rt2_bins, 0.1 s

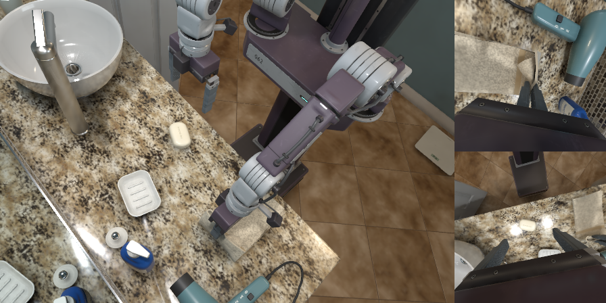R 449 -95 234, 0 0 -100, 0 100 0, 110. L 583 187 68, 25 0 -97, 97 1 25, 7. Camera 796 268 847, -43 -26 -87, -72 67 16

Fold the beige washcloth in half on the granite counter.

0 128 128 128 128 128 128 0 134 128 120 128 128 128 241
